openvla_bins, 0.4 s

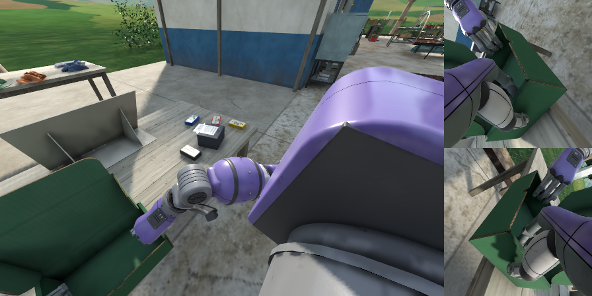R -191 232 428, -35 46 82, -67 49 -56, 13, tips 15 29 124, 21 59 126, 4 55 125, -12 66 121. L -344 345 300, -35 46 82, -67 49 -56, 13, tips 15 -31 125, 21 -61 125, 4 -57 125, -13 -66 121. Base. Head -54 41. Camera 1293, 0 -75 -66

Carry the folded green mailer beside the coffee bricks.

128 128 128 128 128 128 13 129 134 127 128 124 127 128 126 128 128 121 128 128 128 128 128 128 128 25 128 128 128 128 132 128 128 128 128 128 132 128 128 128 128 128 128
